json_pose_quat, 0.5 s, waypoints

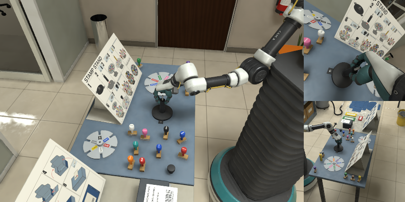R 576 -253 90, 0 1 -100, 75 -67 -1, 17, tips 16 32 124, 25 63 125, 7 65 126, -9 40 58, -21 40 53. Base. Camera 855 491 888, -20 -68 -71, -95 30 -1
{"arm": {"position": [0.576, -0.253, 0.090], "rotation": [0.005, -0.913, -0.409, -0.002], "gripper": 0.017, "thumb": [0.016, 0.032, 0.124], "index": [0.025, 0.063, 0.125], "middle": [0.007, 0.065, 0.126], "ring": [-0.009, 0.040, 0.058], "little": [-0.021, 0.040, 0.053]}, "base": [0.000, 0.000, 0.000]}

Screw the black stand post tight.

{"arm": {"position": [0.578, -0.254, 0.090], "rotation": [0.001, -1.000, 0.012, -0.001], "gripper": 0.003, "thumb": [0.015, 0.045, 0.119], "index": [0.023, 0.054, 0.122], "middle": [0.006, 0.054, 0.122], "ring": [-0.010, 0.042, 0.056], "little": [-0.022, 0.042, 0.051]}, "base": [0.000, 0.000, 0.001]}
